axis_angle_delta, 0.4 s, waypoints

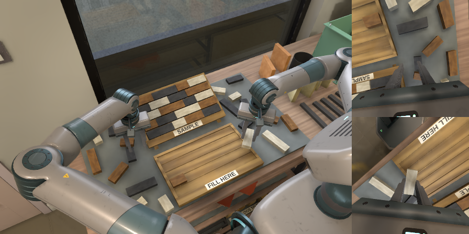R 438 -184 88, 0 0 -100, 72 69 0, 33. L 604 239 93, -1 0 -100, 12 99 -1, 48. Base. Camera 13 346 957, 58 -28 -77, -45 -89 -2

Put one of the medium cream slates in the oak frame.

right position: 1.1 2.6 -0.2; rotation: 0.00 0.00 -1.00 20.8; gripper: 0.0
left position: 10.4 3.4 -0.7; rotation: 0.08 -0.15 -0.99 3.4
base: 0.0 0.0 0.0
